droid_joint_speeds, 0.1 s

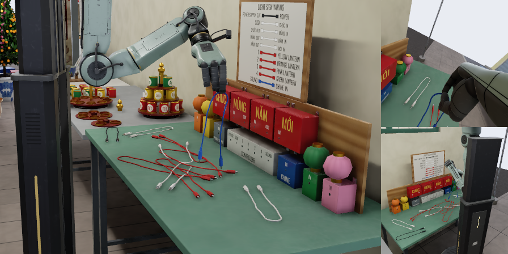R joints -12 -10 132 -47 -109 75, 422 -83 282, 16 -10 -98, 14 -98 12, 0, tips 22 47 129, 25 62 131, 8 54 75, -14 52 67. Torso joints 834. Base. Camera 313 -1598 546, 1 97 -23, 100 -1 2

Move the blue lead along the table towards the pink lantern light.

[0.79, 0.03, 0.15, 0.38, -0.05, -0.90, 1.00, 0.000, 0.000, 0.000, 0.000, 0.000, 0.000, 0.000, 0.000, 0.000, 0.000, 0.000, 0.000, 0.000, 0.000, 0.000, 0.00]
